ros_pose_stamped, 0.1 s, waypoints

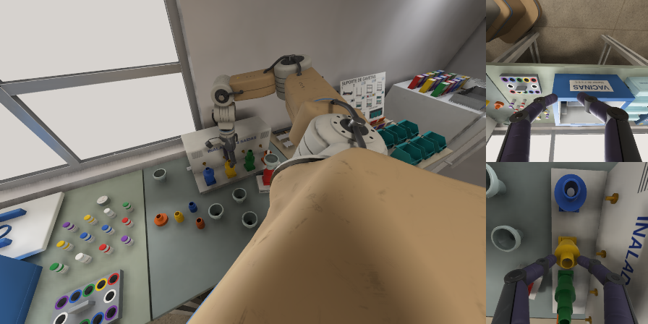R 347 -480 109, 0 0 -100, 81 -58 0, 31, tips 0 -25 146, 0 24 146. L 411 380 222, 36 -22 -91, 52 85 0, 30, tips 0 24 146, 0 -23 146. Base. Head -61 45. Camera 56 -71 613, 34 -61 -71, -88 -48 0
right_pose: {position: {x: 0.3472, y: -0.4801, z: 0.1090}, orientation: {x: 0.889, y: 0.458, z: -0.001, w: 0.001}}
right_gripper: {position: 0.0315}
right_thumb: {thumb_x: 0.0000, thumb_y: -0.0245, thumb_z: 0.1456}
right_index: {index_x: 0.0000, index_y: 0.0235, index_z: 0.1462}
left_pose: {position: {x: 0.4110, y: 0.3796, z: 0.2224}, orientation: {x: 0.265, y: 0.940, z: -0.057, w: 0.207}}
left_gripper: {position: 0.0300}
left_thumb: {thumb_x: 0.0000, thumb_y: 0.0241, thumb_z: 0.1462}
left_index: {index_x: 0.0000, index_y: -0.0226, index_z: 0.1461}
base: {forward: 0.0000, left: 0.0000, turn_left: 0.000}
head: {pan: -1.069, tilt: 0.794}

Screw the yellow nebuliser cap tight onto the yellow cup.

right_pose: {position: {x: 0.3471, y: -0.4801, z: 0.1092}, orientation: {x: 0.725, y: 0.689, z: -0.001, w: 0.000}}
right_gripper: {position: 0.0308}
right_thumb: {thumb_x: 0.0000, thumb_y: -0.0243, thumb_z: 0.1457}
left_pose: {position: {x: 0.4108, y: 0.3801, z: 0.2220}, orientation: {x: 0.265, y: 0.939, z: -0.059, w: 0.212}}
left_gripper: {position: 0.0297}
left_index: {index_x: 0.0000, index_y: -0.0222, index_z: 0.1461}
head: {pan: -1.051, tilt: 0.794}
